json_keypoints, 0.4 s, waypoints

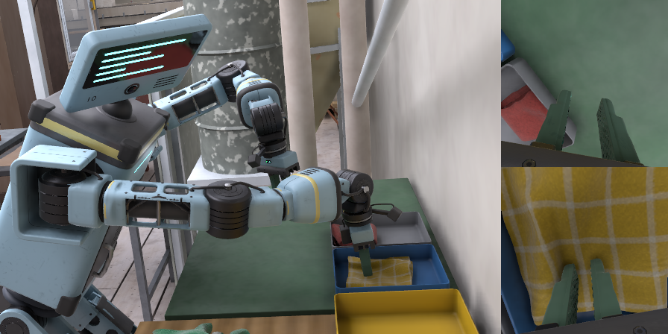R 685 -74 20, 11 1 -99, 5 -100 0, 15. L 497 73 152, 13 1 -99, -71 70 -9, 28. Base. Camera 599 -1442 720, -11 95 -30, 99 9 -9
{"right": {"points": [671.3, -75.4, 139.7, 684.1, -56.9, 20.5, 685.8, -91.5, 20.4]}, "left": {"points": [481.3, 72.3, 271.1, 480.1, 90.0, 150.0, 514.4, 56.4, 154.4]}, "base": [0.0, 0.0, 0.000]}

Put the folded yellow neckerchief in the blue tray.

{"right": {"points": [670.9, -69.6, 135.7, 683.5, -51.0, 16.5, 685.3, -85.5, 16.3]}, "left": {"points": [482.0, 72.3, 271.2, 481.4, 89.3, 150.0, 515.7, 55.7, 154.7]}, "base": [-0.2, -0.6, -0.001]}
